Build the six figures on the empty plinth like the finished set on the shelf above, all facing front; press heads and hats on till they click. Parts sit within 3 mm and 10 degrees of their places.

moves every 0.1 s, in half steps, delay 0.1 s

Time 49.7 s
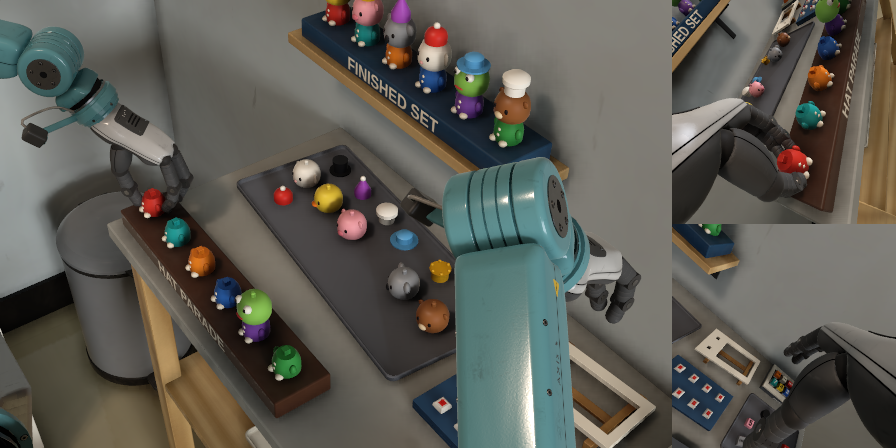C541 R545643386500600500581500559096t515488623i521606624m504606625e518625305 L435693487500600500401500511026t515474624i523433625m507433625e342625488

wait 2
L500504500t501490498i500504499m500504499
L500502500t500497500i500501500m500501500
Lt500501500i500499500m500499500
Lt500501500i500499500m500499500
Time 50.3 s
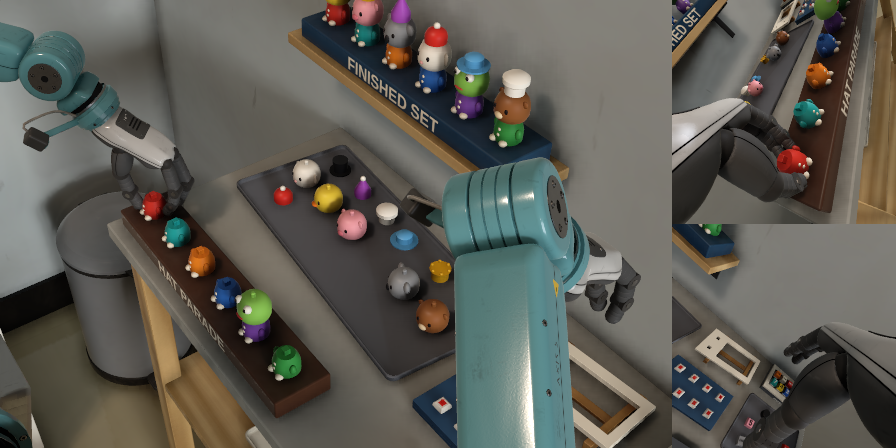C541 R545643386500600500581500559096t515488623i521606624m504606625e518625305 L435694487501600500401501511028t515476625i524433625m507433625e342625489

Lt500501500i500498500m500498500
L498500501t500502500i500497500m500497500
Lt500505500i500494500m500494500
L500494500t500509500i500490500m500490500
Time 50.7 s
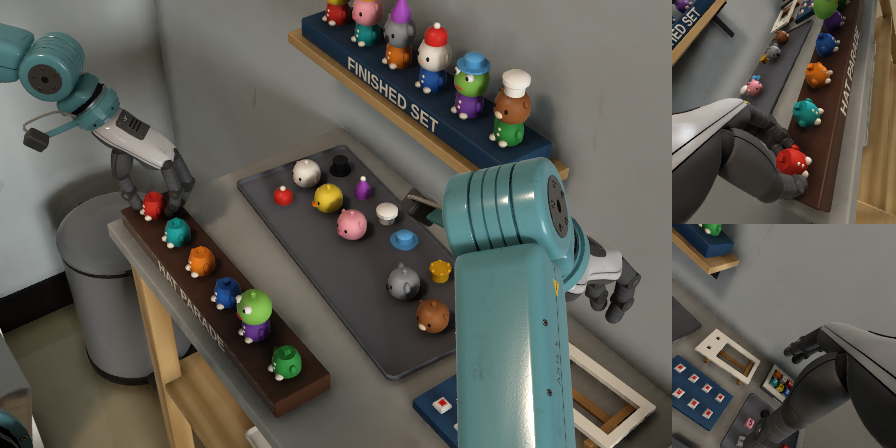C541 R545643386500600500581500559096t515488623i521606624m504606625e518625305 L435694487500600500401500511033t515478625i524430625m507430625e342626489

L500472500
L507448502
L531440514
L561446529e554482524
